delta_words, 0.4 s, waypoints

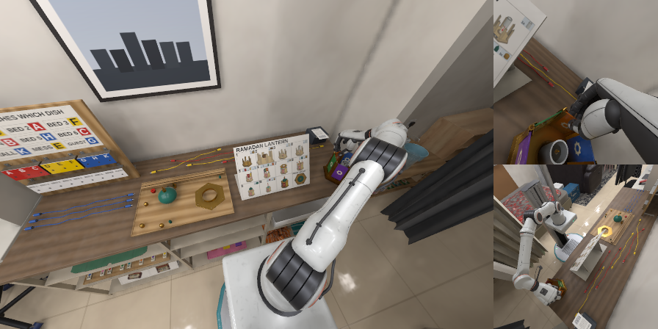R 552 681 710, -1 100 5, -37 -5 93, 0, tips 21 57 176, 34 76 178, 8 75 178, -14 61 79, -31 60 72. Base. Head -15 48. Camera 1597, 0 74 67, 100 0 0

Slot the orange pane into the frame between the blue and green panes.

R right 1 down 1 near 1 tipaway 0 open 3t500497500i500503500m500503500r500500500l501500500 B500500500 E500500
